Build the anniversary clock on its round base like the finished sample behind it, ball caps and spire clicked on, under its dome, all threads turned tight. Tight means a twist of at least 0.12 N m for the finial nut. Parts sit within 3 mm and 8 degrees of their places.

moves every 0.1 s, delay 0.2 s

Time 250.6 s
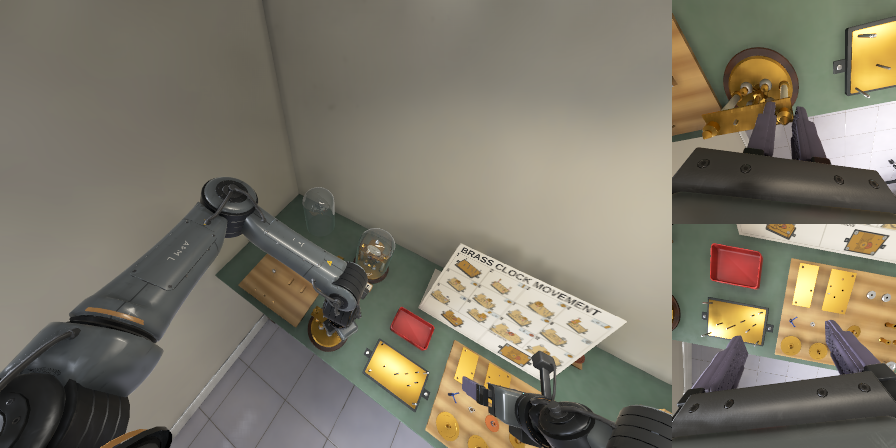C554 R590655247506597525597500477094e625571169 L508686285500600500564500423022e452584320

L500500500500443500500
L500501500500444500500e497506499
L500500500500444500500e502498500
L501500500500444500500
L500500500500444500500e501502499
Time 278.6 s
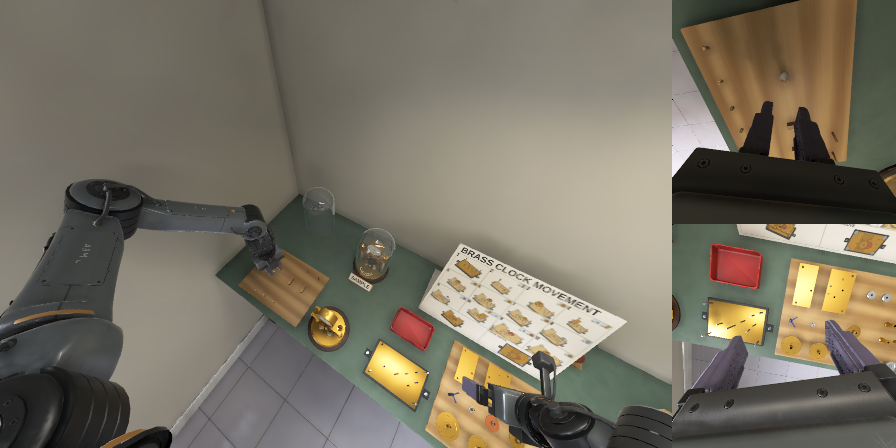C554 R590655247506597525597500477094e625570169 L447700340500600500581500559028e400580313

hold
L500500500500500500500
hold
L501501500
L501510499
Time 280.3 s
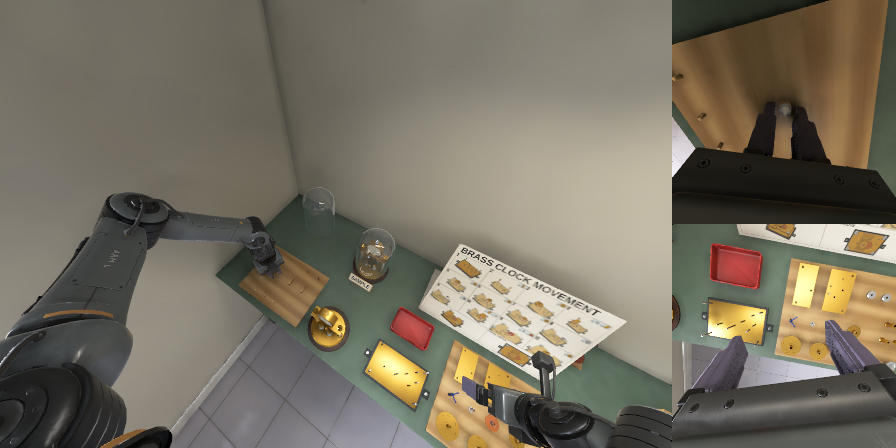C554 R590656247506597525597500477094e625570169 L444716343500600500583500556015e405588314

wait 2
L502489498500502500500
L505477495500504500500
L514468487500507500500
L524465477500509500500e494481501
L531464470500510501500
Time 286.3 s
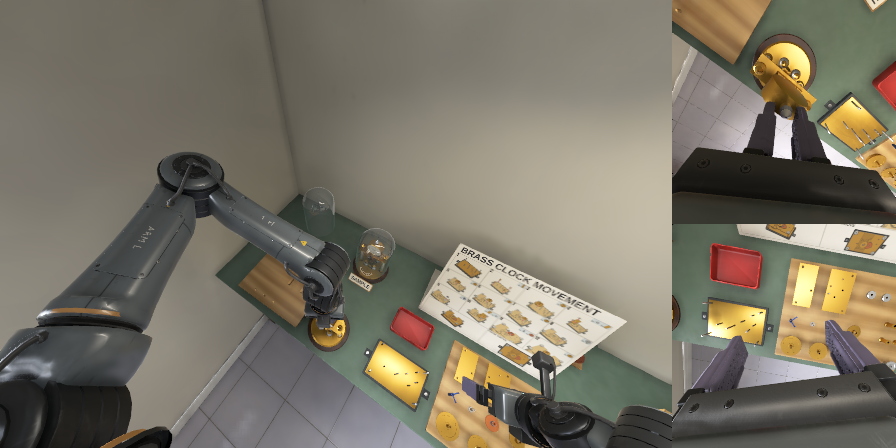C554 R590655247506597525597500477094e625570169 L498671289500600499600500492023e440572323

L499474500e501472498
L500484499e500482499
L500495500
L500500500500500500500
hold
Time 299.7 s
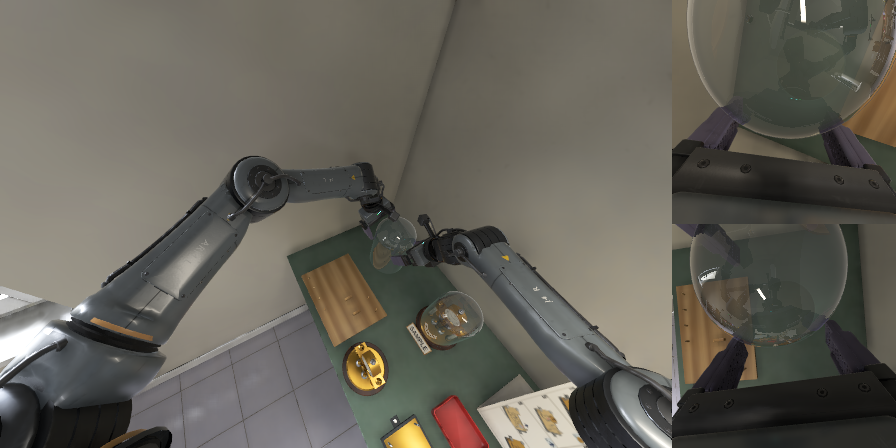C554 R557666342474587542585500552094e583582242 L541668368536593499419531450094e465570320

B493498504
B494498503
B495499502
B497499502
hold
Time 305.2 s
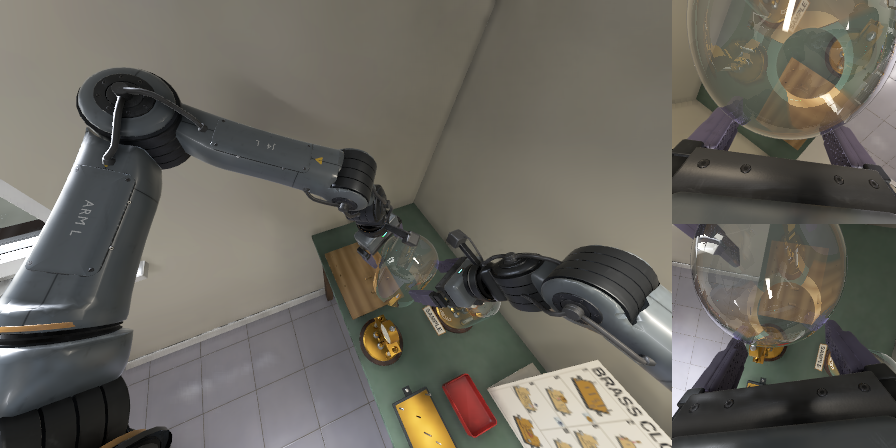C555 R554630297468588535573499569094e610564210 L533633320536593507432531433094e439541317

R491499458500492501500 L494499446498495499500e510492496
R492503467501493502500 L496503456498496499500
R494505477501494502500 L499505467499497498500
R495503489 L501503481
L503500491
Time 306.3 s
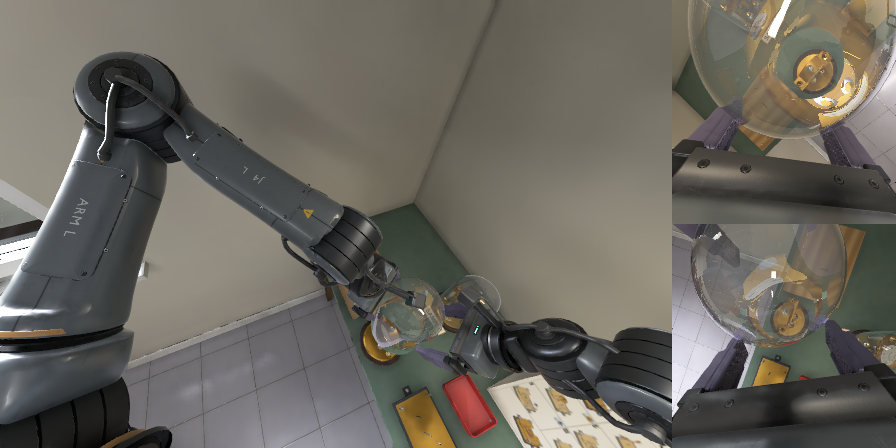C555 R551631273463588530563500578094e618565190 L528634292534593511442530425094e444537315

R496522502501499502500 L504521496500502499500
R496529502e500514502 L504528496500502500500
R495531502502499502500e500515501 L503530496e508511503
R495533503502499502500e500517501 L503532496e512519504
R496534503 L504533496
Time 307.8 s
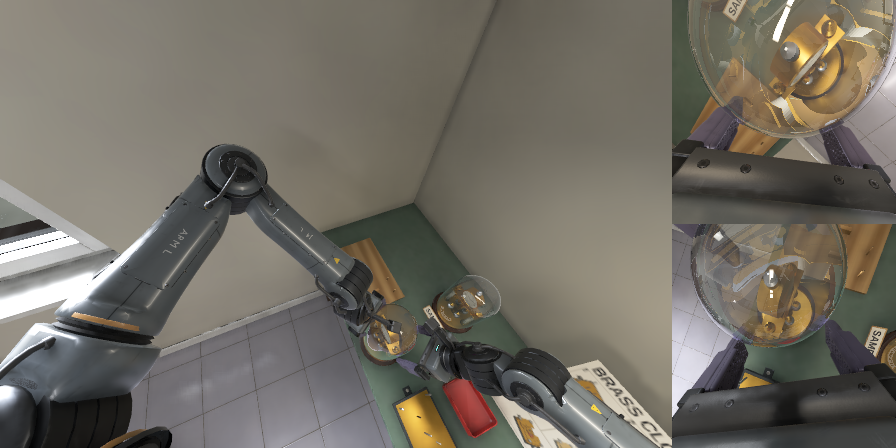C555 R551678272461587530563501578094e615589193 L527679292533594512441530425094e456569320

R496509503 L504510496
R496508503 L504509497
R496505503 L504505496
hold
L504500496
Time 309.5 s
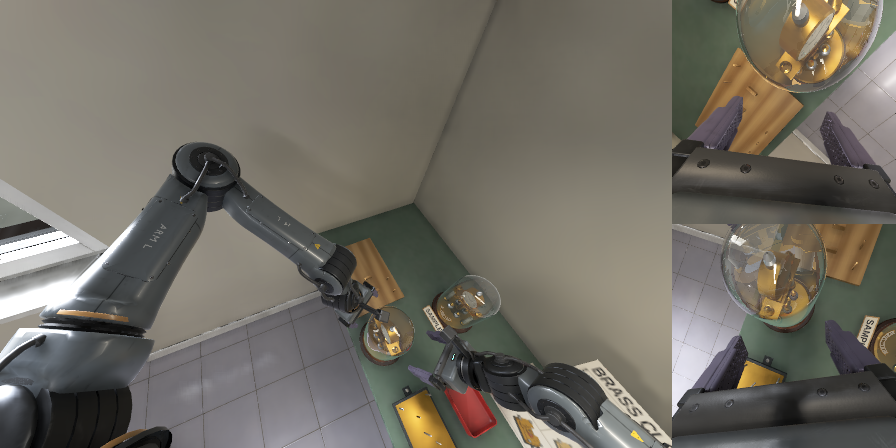C555 R558672267460586531562501578094e618584184 L521674297534593511440530426094e443568322

R504489497 L496489503
R502497499
L500500500
hold
hold
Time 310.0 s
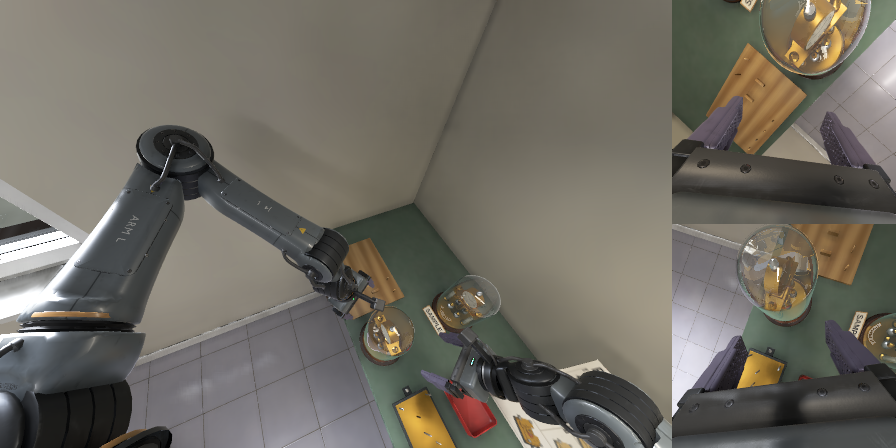C555 R561662265460586531562501578094e619579179 L517664299534593511440530426094e436562323

hold
hold
hold
hold
hold
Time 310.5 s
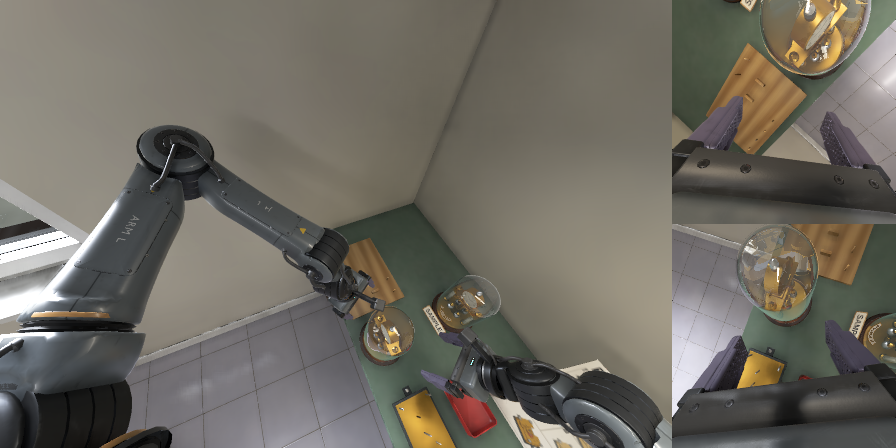C555 R561662265460586531562501578094e619579179 L517664299534594511440530426094e436562323

hold
hold
hold
hold
hold
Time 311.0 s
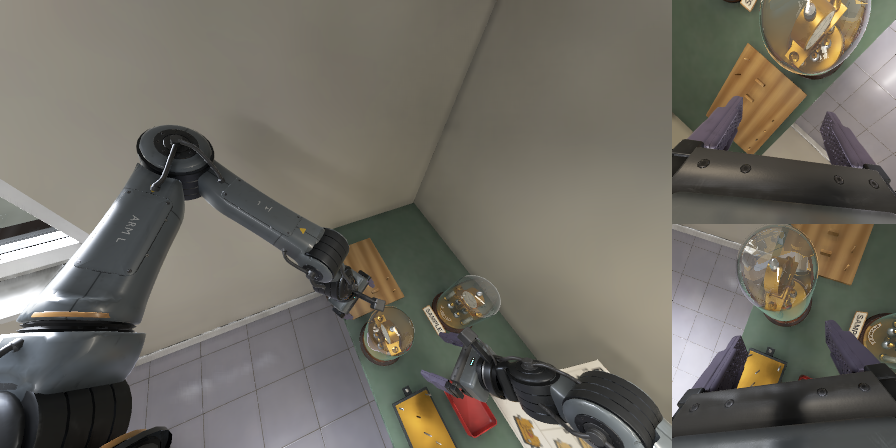C555 R561662265460586531562501578094e619579179 L517664299534594511440530426094e437562323

done
